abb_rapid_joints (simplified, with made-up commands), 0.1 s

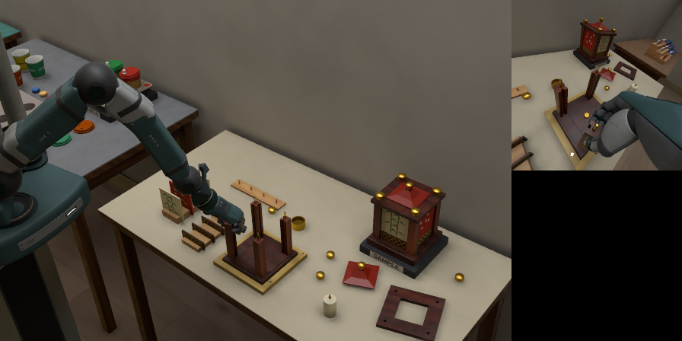R joints -47 48 110 -7 41, 410 422 150, -29 27 -92, 94 23 -23, 21, tips 15 29 124, 24 65 126, 6 65 125. Torso joints 753. Base. Camera 1317 -664 1361, -48 65 -59, 83 55 -7
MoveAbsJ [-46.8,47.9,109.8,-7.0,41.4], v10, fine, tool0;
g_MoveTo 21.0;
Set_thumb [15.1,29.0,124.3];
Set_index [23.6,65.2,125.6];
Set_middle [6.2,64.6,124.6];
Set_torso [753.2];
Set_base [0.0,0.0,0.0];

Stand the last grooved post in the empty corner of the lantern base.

MoveAbsJ [-46.5,48.1,108.8,-3.5,49.6], v150, fine, tool0;
g_MoveTo 6.0;
Set_thumb [15.2,31.6,123.8];
Set_index [23.5,64.9,125.3];
Set_middle [6.1,64.1,125.2];
